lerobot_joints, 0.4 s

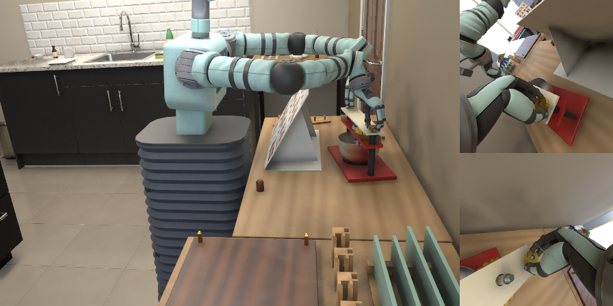R joints 83 47 -71 86 101 -130 158, 585 -218 176, 0 0 -100, 52 -86 0, 20, tips 12 23 104, 20 56 105, 5 55 105. L joints 85 37 -69 67 142 -83 -40, 545 35 175, 2 -1 -100, 24 97 0, 19, tips 12 -23 104, 21 -57 106, 6 -54 106. Torso joints 265. Base. Camera 391 -1502 605, -17 91 -36, 98 16 -7
{"right_j1.pos": 83.4, "right_j2.pos": 46.9, "right_j3.pos": -70.5, "right_j4.pos": 86.3, "right_j5.pos": 100.6, "right_j6.pos": -129.7, "right_j7.pos": 158.2, "right_grip.pos": 25, "right_thumb_x.pos": 11.6, "right_thumb_y.pos": 22.9, "right_thumb_z.pos": 104.5, "right_index_x.pos": 19.9, "right_index_y.pos": 55.9, "right_index_z.pos": 105.4, "right_middle_x.pos": 5.0, "right_middle_y.pos": 55.0, "right_middle_z.pos": 104.6, "left_j1.pos": 85.3, "left_j2.pos": 37.3, "left_j3.pos": -68.9, "left_j4.pos": 66.6, "left_j5.pos": 142.3, "left_j6.pos": -83.1, "left_j7.pos": -40.5, "left_grip.pos": 24, "left_thumb_x.pos": 12.0, "left_thumb_y.pos": -23.2, "left_thumb_z.pos": 104.2, "left_index_x.pos": 20.6, "left_index_y.pos": -56.5, "left_index_z.pos": 105.9, "left_middle_x.pos": 5.6, "left_middle_y.pos": -53.6, "left_middle_z.pos": 105.6, "t1.pos": 265.4, "forward.pos": 0.0, "left.pos": 0.0, "turn_left.pos": 0.0}

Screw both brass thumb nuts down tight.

{"right_j1.pos": 78.2, "right_j2.pos": 50.8, "right_j3.pos": -64.7, "right_j4.pos": 93.0, "right_j5.pos": 89.3, "right_j6.pos": -119.4, "right_j7.pos": 137.3, "right_grip.pos": 30, "right_thumb_x.pos": 11.4, "right_thumb_y.pos": 20.4, "right_thumb_z.pos": 104.7, "right_index_x.pos": 19.7, "right_index_y.pos": 58.7, "right_index_z.pos": 105.4, "right_middle_x.pos": 4.9, "right_middle_y.pos": 57.6, "right_middle_z.pos": 104.8, "left_j1.pos": 85.6, "left_j2.pos": 43.7, "left_j3.pos": -72.7, "left_j4.pos": 78.9, "left_j5.pos": 130.0, "left_j6.pos": -66.6, "left_j7.pos": -21.8, "left_grip.pos": 29, "left_thumb_x.pos": 11.8, "left_thumb_y.pos": -20.7, "left_thumb_z.pos": 104.3, "left_index_x.pos": 20.3, "left_index_y.pos": -59.5, "left_index_z.pos": 106.1, "left_middle_x.pos": 4.9, "left_middle_y.pos": -55.3, "left_middle_z.pos": 104.7, "t1.pos": 265.4, "forward.pos": 0.0, "left.pos": 0.0, "turn_left.pos": 0.0}
